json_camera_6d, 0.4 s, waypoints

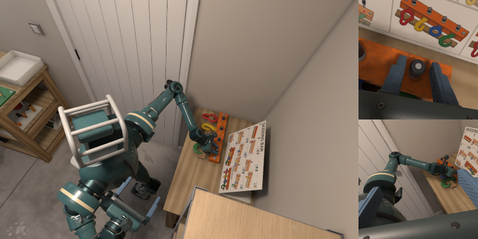R -125 245 692, 45 -58 68, 83 55 -8, 110. L 238 196 1276, 68 51 52, -19 81 -56, 35. Base. Camera 2063, 7 -56 -83
{"right": {"position": [-0.125, 0.245, 0.692], "rotation": [0.324, -0.601, -0.731, 0.833, 0.548, -0.081], "gripper": 0.110}, "left": {"position": [0.238, 0.196, 1.276], "rotation": [0.706, -0.285, -0.649, -0.186, 0.809, -0.557], "gripper": 0.035}, "base": [0.000, 0.000, 0.000]}

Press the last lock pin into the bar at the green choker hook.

{"right": {"position": [-0.125, 0.245, 0.692], "rotation": [0.324, -0.601, -0.731, 0.833, 0.548, -0.081], "gripper": 0.110}, "left": {"position": [0.218, 0.148, 1.247], "rotation": [0.706, -0.285, -0.649, -0.185, 0.809, -0.557], "gripper": 0.069}, "base": [0.000, 0.000, 0.000]}
